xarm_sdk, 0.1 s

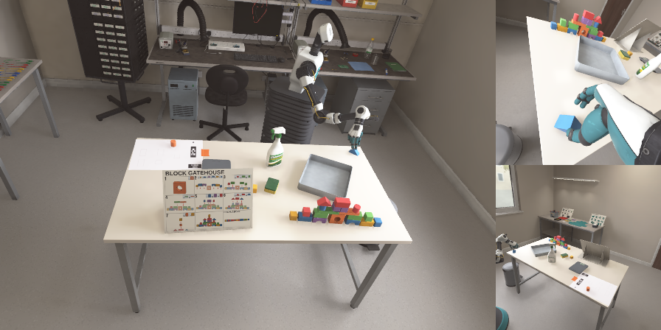R 565 -460 65, 25 -5 -97, -19 -98 0, 51, tips 15 14 124, 24 80 125, 6 80 125, -10 40 66, -21 39 60. Base. Camera 568 -2383 1256, -28 72 -63, 89 44 10
arm.set_servo_cartesian([564.7, -460.5, 65.2, 179.9, -15.0, -10.8])
arm.set_gripper_position(452)
arm.move_thumb(14.7, 13.8, 124.2)
arm.move_index(23.9, 79.5, 125.3)
arm.move_middle(5.9, 80.1, 125.3)
arm.move_ring(-10.1, 40.1, 66.0)
arm.move_little(-21.2, 39.3, 59.6)
base.move(0.0, 0.0, 0.0)

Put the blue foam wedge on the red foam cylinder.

arm.set_servo_cartesian([564.4, -457.4, 48.7, 179.9, -15.0, -10.8])
arm.move_thumb(14.8, 13.8, 124.2)
arm.move_index(23.9, 79.6, 125.3)
arm.move_middle(5.9, 80.5, 125.3)
arm.move_ring(-10.3, 40.2, 65.5)
arm.move_little(-21.6, 39.5, 59.0)
base.move(0.0, 0.1, 0.0)
